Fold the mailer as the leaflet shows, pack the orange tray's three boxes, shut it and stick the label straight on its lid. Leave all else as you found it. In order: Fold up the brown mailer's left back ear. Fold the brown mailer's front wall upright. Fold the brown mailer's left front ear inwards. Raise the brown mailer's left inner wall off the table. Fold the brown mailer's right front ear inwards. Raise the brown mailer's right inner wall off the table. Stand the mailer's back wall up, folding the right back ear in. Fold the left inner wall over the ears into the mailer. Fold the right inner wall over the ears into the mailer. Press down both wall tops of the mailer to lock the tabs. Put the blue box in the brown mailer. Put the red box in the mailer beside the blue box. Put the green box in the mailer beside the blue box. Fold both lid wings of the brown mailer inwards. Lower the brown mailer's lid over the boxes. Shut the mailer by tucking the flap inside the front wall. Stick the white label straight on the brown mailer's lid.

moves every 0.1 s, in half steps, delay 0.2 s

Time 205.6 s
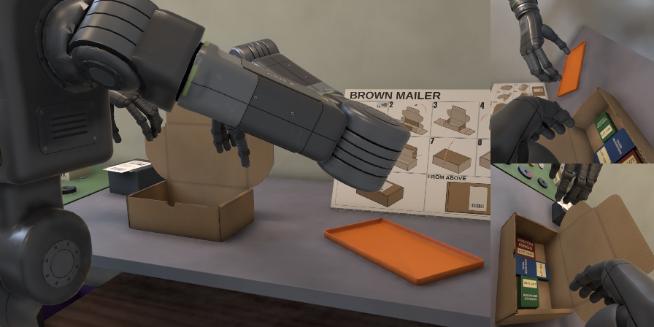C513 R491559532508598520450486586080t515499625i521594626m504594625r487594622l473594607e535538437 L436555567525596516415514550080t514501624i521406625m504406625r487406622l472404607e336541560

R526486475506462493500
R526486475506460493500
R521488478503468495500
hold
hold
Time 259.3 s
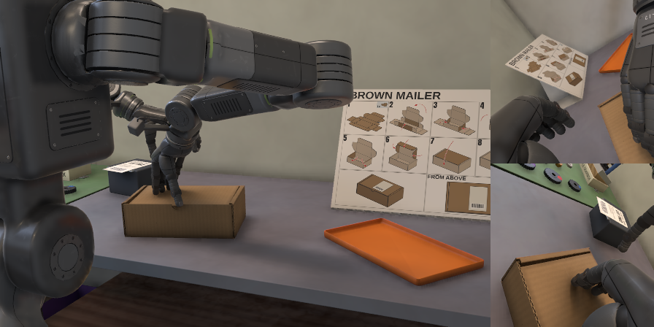C513 R455585554500600501451499587096t515488623i521603625m504608624r487606622l472604602e528520487 L456571590533594491407534510079t515500624i521406625m504406625r487405622l473406608e354552561

R550444505500476502500t500510500i500489500m500487501r500489500l500493504 L443480524502476484500t499489500i500511500m500512500r500512500l499509500
R556464505500466502500t500509499i500489500m500488500r500489500l500492504 L430502527502470480500t499489500i500511500m500512500r500512500l499506499
R566480507500462502500t500510500i500488500m500488500r500489500l500489503 L421518533503466478500t500490500i500512500m500512500r500512500l499508499
R566484509502460502500t500512500i500489500m500488500r500489500l500489502 L421520533503466476500t500491500i500512500m500512500r500512500l500511500
R566486507502458502500t500512500i500489500m500488500r500488500l500489500 L420520535503466476500t500490500m500505500r500507500l500506500
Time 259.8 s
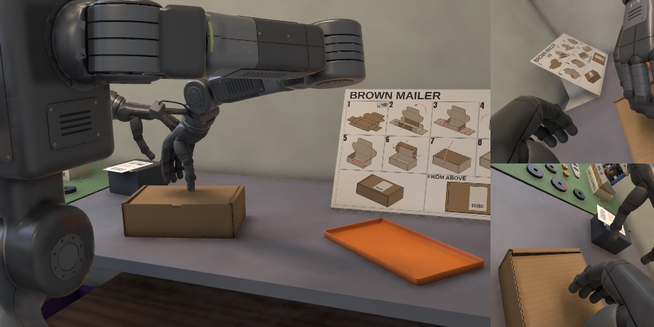C513 R463578555499600500439499579071t515504625i521589626m504591626r487592622l472595607e533511482 L447568595543590498410543497051t515487625i521420626m504421625r487420622l473421610e342553557

R566488507502458502500t500510500i500495500m500489500r500488500l500493499 L423520534503466478500t500491500i500506500m500505500r500505500l500505500
R565488504502458502500t500502500i500495500m500494500r500495500l500493499 L425520532503466478500t501494498i500505499m500503499r500504500l500502500
R567488505502458502500t500502500m500497500r500496500 L425520532503466478500t500499500i500502500m500502500r500502500
R567486505502456502500t500502499i500497499 L423522534503466476500t500496499i500502499m500501499r500501500
R564484506502458502500t501510498i500494499m500496499 L423520534503466476500t501485496i500507498m500504499
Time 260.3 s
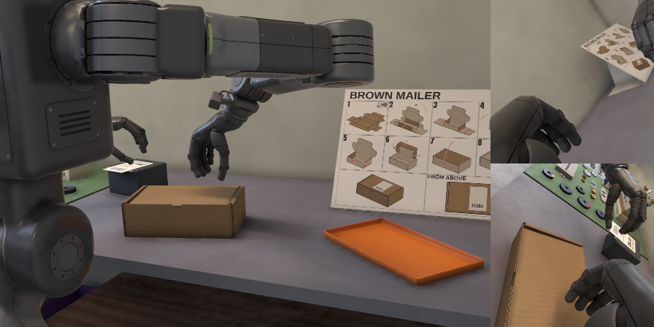C513 R479575557497600501416497554040t515519625i521575626m504574626r487575622l473578609e535513478 L428573604558580514424560474024t515473624i521434625m504433625r487433622l472432609e324558542

R564486506502458502500t500501500i500499500m500499500 L423522534503464478500t500501500i501500500m501500500
R562488506502460500500 L423520534503464478500t500495499i500503500m500502500
R544490504502472500500i500503500 L423522534505464479500t499507502i500496501m500499501
Rm500501500 L429520531505468479500i500497501
L450514520503478486500
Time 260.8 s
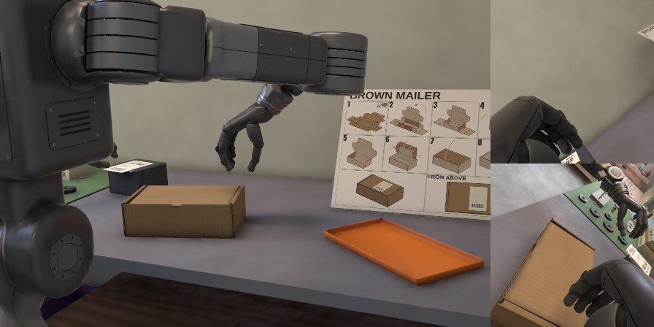C513 R495572559495600501403495522033t515523624i521571625m504571625r487573622l473575609e532516482 L409578614565567535448573456016t515467623i521438625m504435625r488434622l472432609e321567524

L478506507501490494500m500499500
hold
L502498498
hold
L511506507
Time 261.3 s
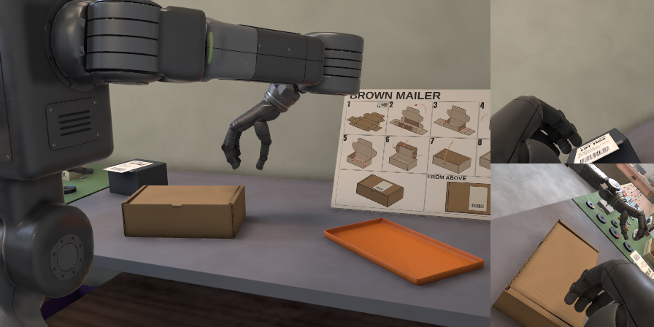C513 R498571559495600501402495516036t515521624i521573625m504572625r487573622l473575609e532516483 L399581619565560547463579451021t515471624i521435626m504435625r488434622l472432609e327574515

L529526525
L548536540500502500500
L558524544e557506546
L547508535
L525498518
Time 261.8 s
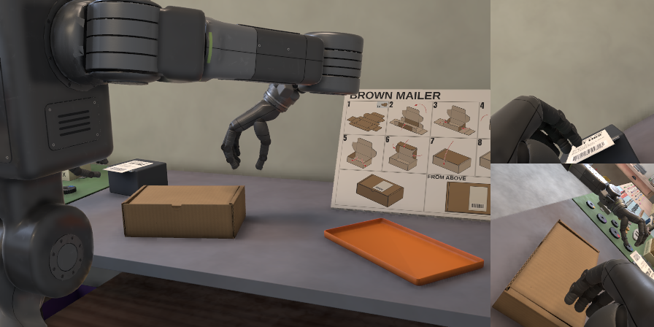C513 R497571559495600501402495516036t515521624i521573625m504572625r487573622l473575609e532516483 L404585623566560546463579451021t515471624i521435626m504435625r488434622l472432609e334576519

hold
hold
hold
L498500498t500499500i500503500m500502500r500503500l500503500
L500502498t500496500i500506500m500505500r500505500l500505500
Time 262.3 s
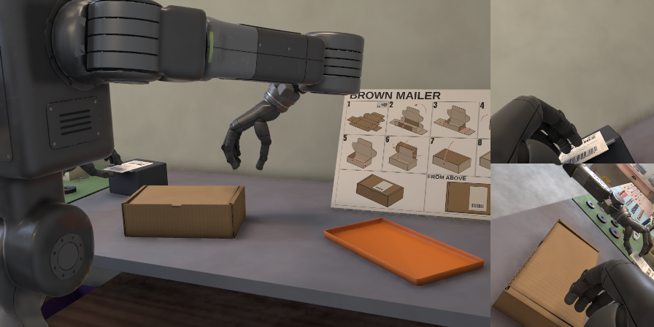C513 R497571559495600501402495516036t515521624i521573625m504572625r487573622l473575609e532515483 L410586628566560546462579451021t515471624i521435626m504435625r488434622l472432609e339576524

Li500506500r500505500l500506500
Lt500496500i500506500m500505500r500506500l500506500
Lt500497500i500506500m500505500r500506500l500506500
Lt500497500i500506499m500505500r500506500l500506500
Lt500497500i500507499m500505500r500506500l500506500
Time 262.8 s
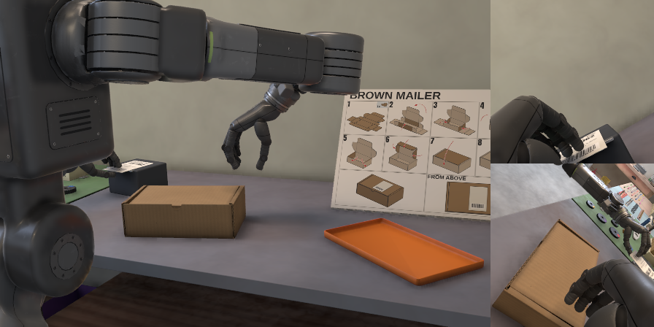C513 R498571559495600501402495516036t515521624i521573625m504572625r487573622l473575609e532515483 L410587628566560546462579451012t515467624i521441626m504440625r487440622l472438609e340576524

L498496500t500496500m500501500r500501500l500505500
L498480498t500497499i500500499m500501499r500502499l500504500
L498462498t501491497i499502498m500503498r500504498
L495442495t502486495i499506497m500504498
L488432489t502487495i499507497
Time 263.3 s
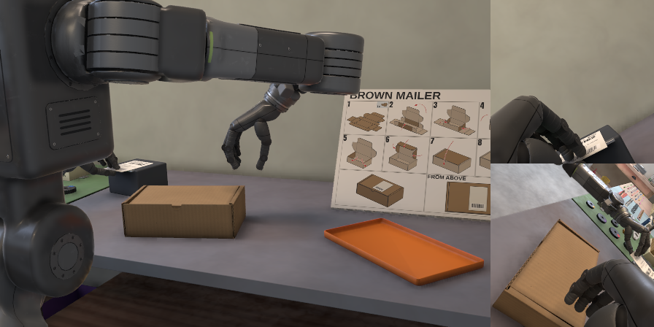C513 R498571559495600501402495517036t515521624i521573625m504572625r487573622l473575609e532516483 L410586628566560546462579451003t515464624i521448625m504444625r487445622l472447610e339576524

L478422481t501489496i500508497m500503499l500501500e419454514
L475420474m501504499e408440516
L488436471500498500500
R500498498 L508452467500496498500i499508497l500501500
L521462464
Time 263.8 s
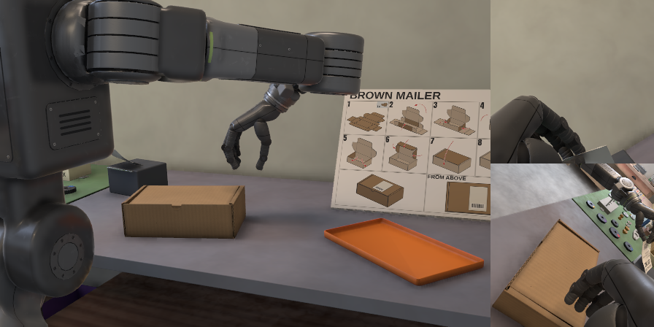C513 R497571559495600501402495516036t515521624i521573625m504572625r487573622l473575609e532516483 L406570625565560546462579451000t515459623i521449624m504447624r487448621l472449610e323566528

L531472456501494496500t501489496i499508497
L541488448498488498500
L560500434498484500500
L575500423498482502500
L583500414498482500500
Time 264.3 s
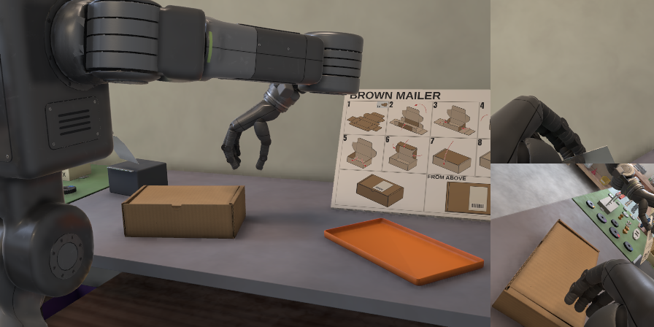C513 R497571560495600501402495517036t515521624i521573625m504572625r487573622l473575609e532516483 L413562614564559550467579449000t515460623i521450625m505447625r487448621l472450610e307539542

L590500410498482500500
L590498412500482500500
L590498412500480500500
L590498412500480498500i499508497m500504498
L590498412500480498500
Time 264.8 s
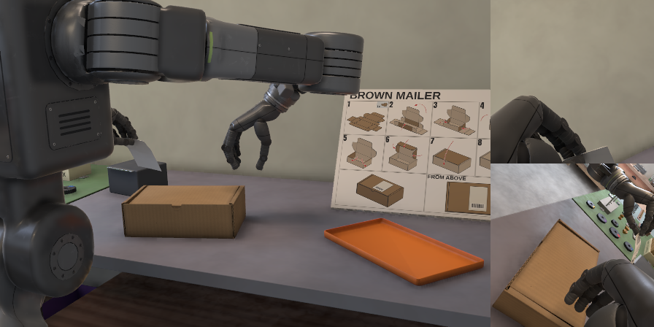C513 R498571559495600501402495516036t515521624i521573625m504572625r487573622l473575609e532516483 L431562596556559558475579444000t515460623i521450625m505447625r487448621l472450610e319551545

L589498414500482498500
L589500414498482498500
L589500414498480498500
L588500411498480500500e638540443
L580498420500482500500e624522450
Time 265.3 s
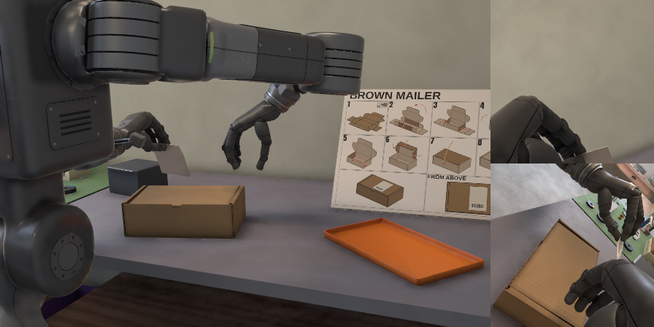C513 R498571559495600501402495516036t515521624i521573625m504572625r487573622l473575609e532516483 L455562574545559567487579440000t515460623i521450625m505447624r487448621l472450610e357575534

L551496448
L519498480500496498500
hold
hold
hold
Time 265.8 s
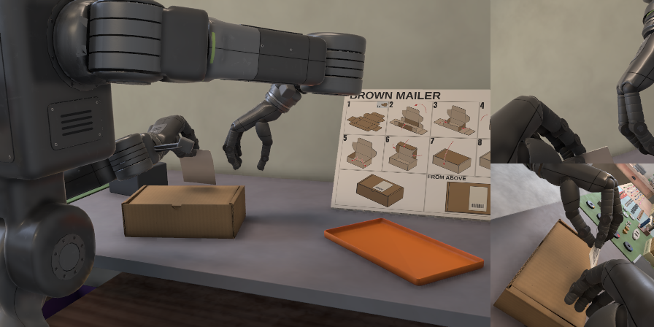C513 R498571559494600501402494517036t515521624i521573625m504572625r487573622l473575609e532516483 L469562561538559571493579439000t515460623i521450625m505447624r487448621l472450610e374578527

hold
L496512491498496491500
R496498501 L492526482497492485500
R483502513500500498500 L491536477501494486500
R470504524e484496525 L491534477508498492500
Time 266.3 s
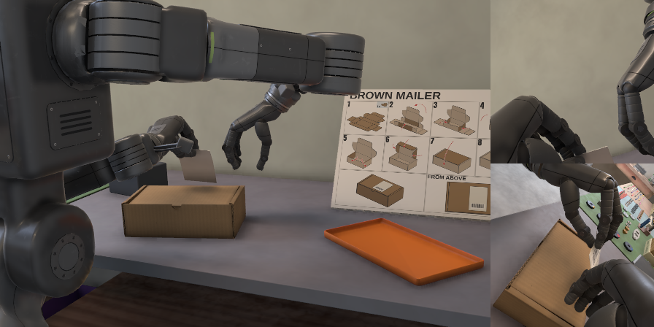C513 R498571559495600501402494516036t515521624i521573625m504572625r487573622l473575609e532516483 L468563561539558571495579438000t515460623i521450625m505447624r487448621l472450610e373578526

R462506532500502498500 L491534475509500496500
R459506534500504498500 L493532476511500498500i499509496m500504498l500501500
R460508532 L495530476511500498500
R462508530500502498500 L495532476511500498500
R462508532498502498500 L495532478509500498500
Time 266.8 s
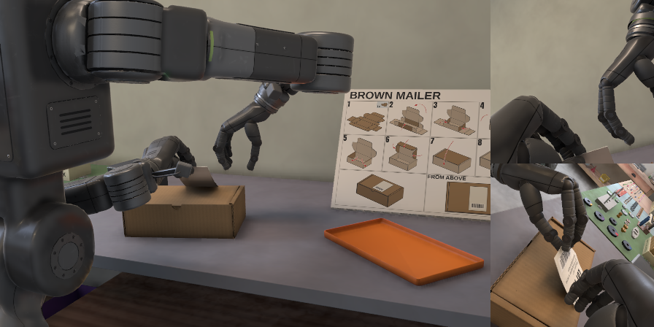C513 R492573565496600501402496518036t515521624i521573625m504572625r487573622l473575609e528516489 L467571555541552575503582442000t515460623i521450625m505447624r487448621l472450610e371580521

R462506530499502496500 L494534482509500498500e499504496
R473504520500502498500 L495532487508500500500
L496526491506500499500
L497514493
hold
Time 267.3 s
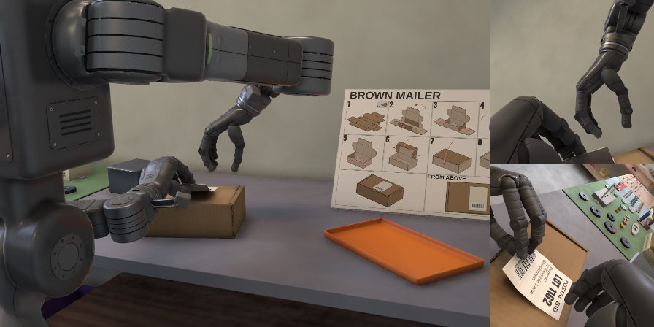C513 R483575572497600500402497519036t515521624i521573625m504572625r487573622l473575609e522517496 L466580551542545579504586449000t515460623i521450625m504447624r487448621l473451610e370581519

hold
L498498498
hold
R484504498 L498498498500498500500
R459518499e492502508 L496498499t502489497
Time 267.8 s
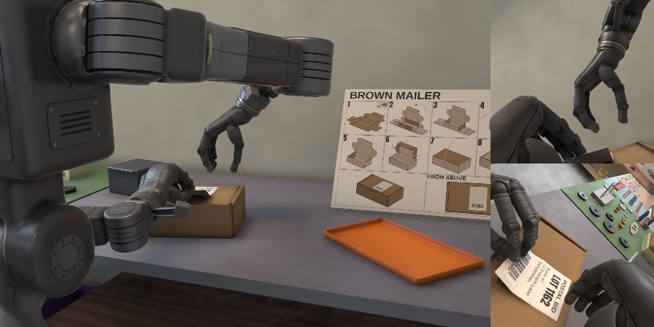C513 R483575572497600501402497520036t515521624i521573625m504572625r487573622l473575609e522517496 L466582550542544579504587450000t515460623i521450625m504447624r487448621l473451610e370582518

R434532499 L494498499500498500500
R426536502 L494498499500498500500
R439536498
R466534496 Lt501488496i499510497m500505498
R489524495
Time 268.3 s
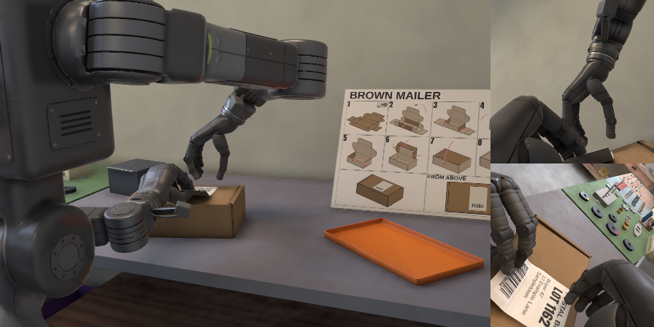C513 R473580573497600500402497519036t515521624i521573625m504572625r487573622l473575609e519519498 L465582550541544580504587450000t516460624i521450625m504447625r487448621l473451610e370582518

L498498500
R498504481 Lt501486495i498510496m500506497
R494492455
R492494447
R494510464e519500478
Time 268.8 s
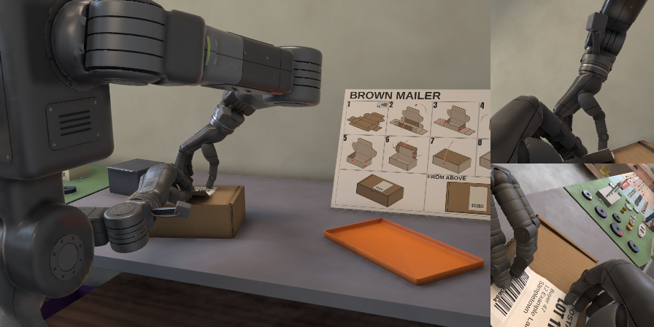C513 R469584572498600501402498520036t513521624i521573625m504572625r487573622l473575609e518521499 L465582550541544580505587450000t516461624i522451625m504448625r487448621l473451610e370582518

R495524485
R498518498
R498518498 Lt502485495m501504499
hold
Rt500503500m500499500
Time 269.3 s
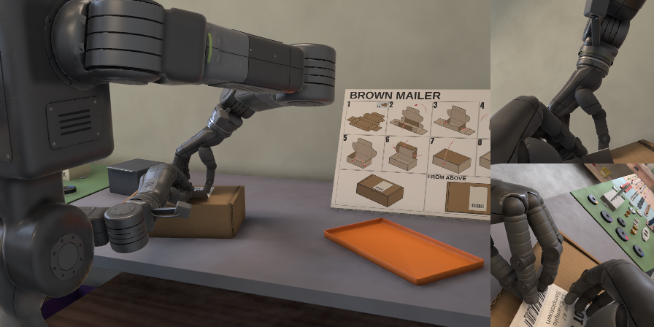C513 R468584565498600501402498520037t515520624i521573625m504572625r487573622l473575609e523521494 L465582550540544580504587450000t515461624i522451625m504449624r487448621l473451610e370581518

Rt501508499i500497500m500498500
Rt501511498i499496499m500497499
Lt501488496i498507497m500503498
Rt501509499i500498500m500499500 L500498500496500499500t500496499i499502499m500501499
Rt501506500i500500501 L500496500492500500500t500501500i500499500m500499500r500499500l500499500
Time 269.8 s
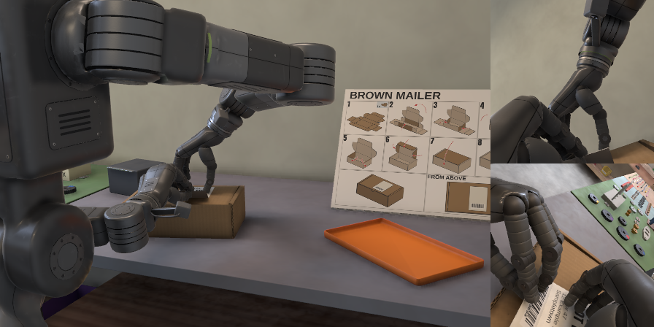C513 R468585565499600501402498520033t515522624i521569624m504570625r487573622l473575609e523520494 L465582550540544580504587450000t515461624i522451625m505449625r487448621l473451610e370581518

Rt500504500 L500496500487500501500t500502500m500499500r500498500l500498500
Rt500503500i500501500m500501500 L500494502487502501500t501502500i501499501m500498500r500498500l500497500
Rt500498500i500503500m500502500 L499494504485502503500t501502500i500497501m500497500r500497500l500497500
Rt500498501 L499494504485500503500t502505499i500494500m500494500r500494500l499493500
L499494504485500503500t502510499i499488499m500490500r500491500l500488500
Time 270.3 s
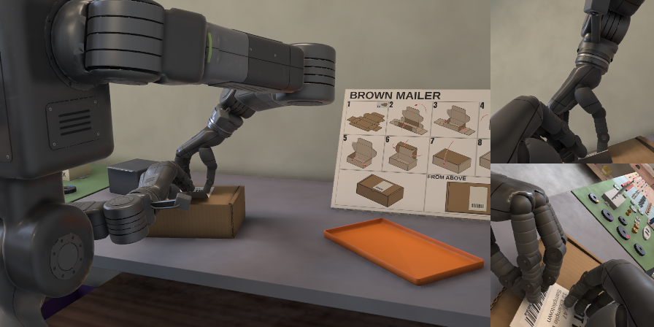C513 R468585565499600501402498520032t515522624i521569625m504570625r487573622l473575609e523520494 L465582550540550576504583444001t514465625i522449626m505447625r487446621l473448610e370582517

L500494502485500503500t501509499i500488500l500491500
Rt501500501 L498494498487500501500t502507500i499492500l500493500
L498496489489500502500r500499501l500496500
L498496483492500500500t502501500
Rt500501501 L497494479492500500500m499500500
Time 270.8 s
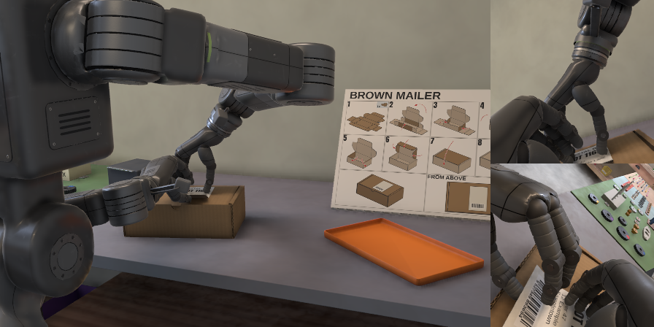C513 R468585565499600501402498520036t515520624i521572625m504572625r487573622l473575609e523520494 L465581551539560570502575434024t514476624i521437626m505437625r487436621l472436610e370582516

L495496476492500500500t502499500
Rt497500500 L494498474t500497500
Rt497500500 L495498476496500501500t499495500e502504490
L497498479496500501500t499495500e504502491
Rt497500500 L499498487496500501500e503502495
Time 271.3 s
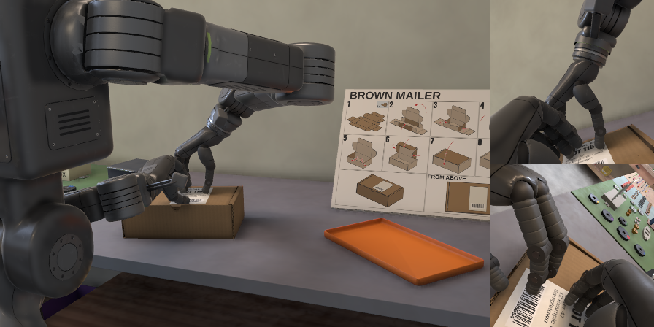C513 R468584564499600501402498520035t517522625i521572625m504572625r487573622l473575609e523520494 L464581545539564566502572430022t516474624i521437625m504437625r487436622l473434610e370583513

hold
Rt496500500
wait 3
Rt496500500 L499500504
L499502506
Rt495500500
hold
Rt495500501
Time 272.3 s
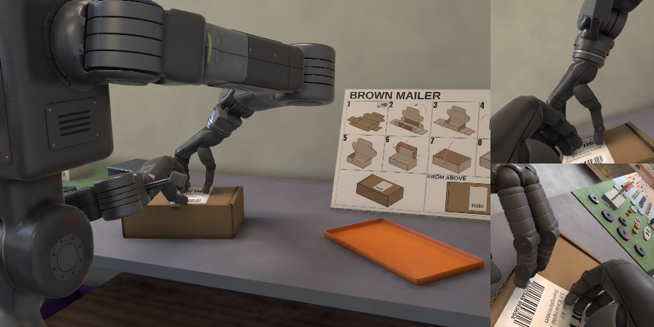C513 R468585564498600501402498520035t516521624i521572625m504572625r487573622l473575609e523521494 L464581542539565565501570429018t515470624i521437625m504437625r487436622l473434610e370583512

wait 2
Rt495500500 L474488506499504512500t500505500i500495500m500495500r500495500l500495500
R500514498t494500500 L447474506501510523500t500510500i500489500m500489500r500490500l500490500
R495498485500496502500 L428466508502514529500t500515500i500485500m500485500r501489500l500487500
R491482467500494502500 L427468506502514529500t500511500r500489500l500489500
R488480446 L429468506502512529500e441488532
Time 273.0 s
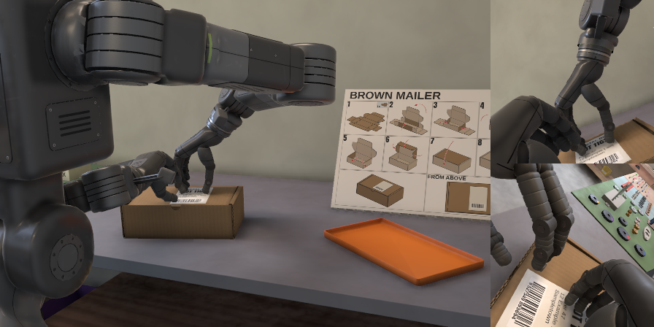C513 R468584564498600500402498520035t514522625i521572625m504572625r487573622l473575609e523520494 L458578543535569564492570429033t515477624i521429626m504429625r487429622l473426610e366583513

R488490434t503500499 L434468501502512527500
R492514447t505500499 L455478500502508519500
R496528472
R497522493
R500510500
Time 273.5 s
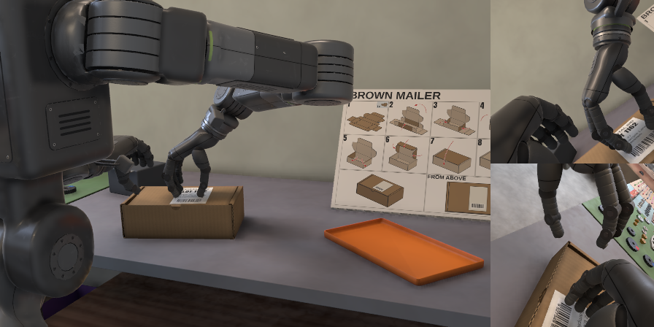C513 R466584552498600501402498517035t514522624i521572625m504572625r487573622l473575609e529519486 L443571544526574562471567432050t515486624i521421626m504421625r487421622l473418610e352580520

Rt501500501
L500498500
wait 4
Rt501499501
hold
hold
Rt502499500
hold
Rt502498500
hold
R508492502t501492500i500506500m500506500r500506500l500506500e502492498
R520462504t502489500i500507500m500507500r500507500e510476494
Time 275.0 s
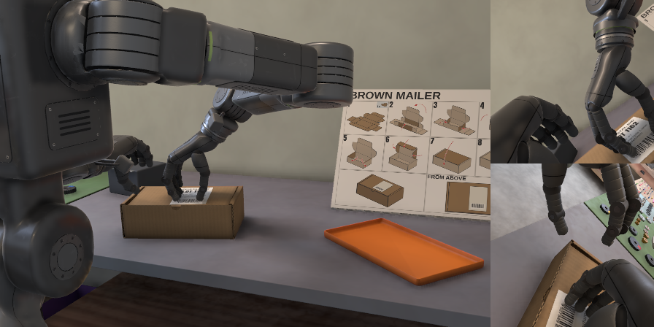C513 R465585552498600501402498517035t515522624i521572625m504572625r487573622l473575609e529520486 L443571544526574562471567432050t515486624i521421626m504421625r487421622l473418610e352580520

R543436510t501491500l500505500e515468487
R568430509502500502500t499498500e519472480
R588438508t499502500e521474472
R601444507501500504500t499502500e518480473
R603446505e516478477
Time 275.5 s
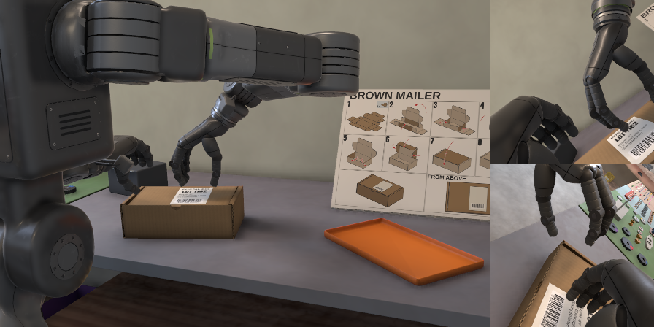C513 R473576553497600501402497517052t516512624i521579625m504579625r487579622l473581609e531515484 L443571544526574562471567432050t515486624i521421626m504421625r487421622l473418610e352580520

R605446507
R583456505500500500500
R542476503
hold
hold
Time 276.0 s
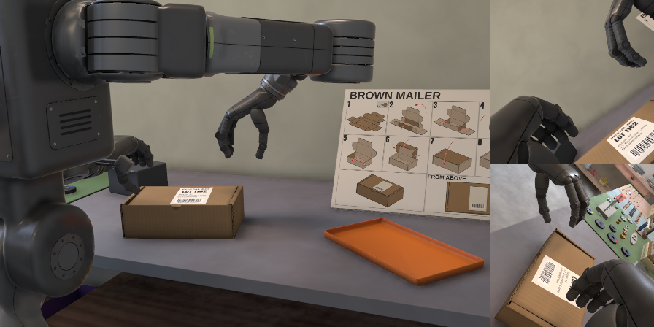C513 R497563555495600501402495517050t515514624i521579625m504579625r487579622l473581609e535511478 L443571544526574562471567432050t515486624i521421626m504421625r487421622l473418610e352580520

hold
hold
hold
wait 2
R498500502
hold
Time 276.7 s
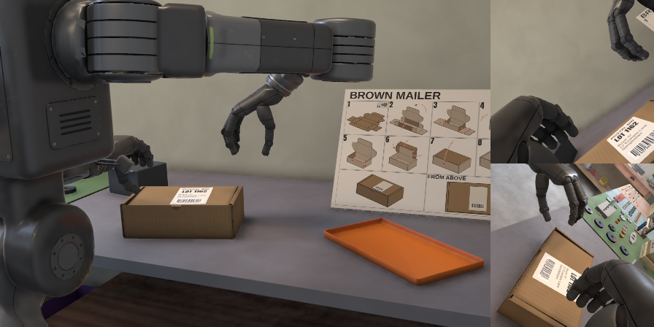C513 R499562555495600501402495517050t515514624i521579625m504579625r487579622l473581609e535510478 L443571544526574562471567432050t515486624i521421626m504421625r487421622l473418610e352580520

hold
hold
hold
hold
hold
hold
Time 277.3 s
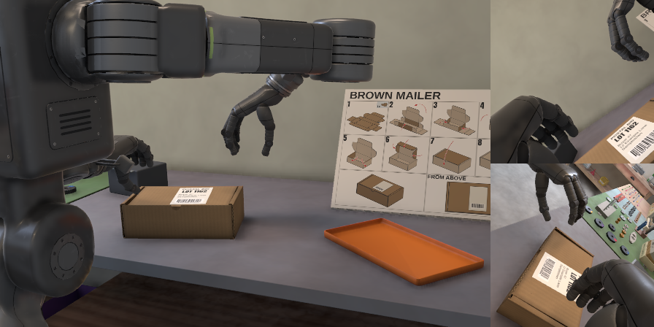C513 R499563555495600501402495517050t515514624i521579625m504579625r487579622l473581609e535510478 L443571544526574562471567432050t515486624i521421626m504421625r487421622l473418610e352580520

hold
hold
hold
hold
hold
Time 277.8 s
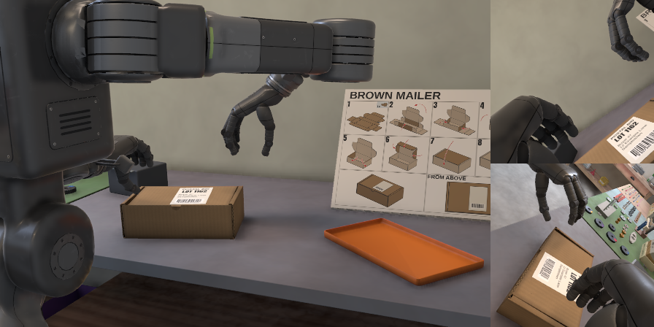C513 R499563555495600501402495517050t515514624i521579625m504579625r487579622l473581609e535510478 L443571544526574562471567432050t515486624i521421626m504421625r487421622l473418610e352580520

done
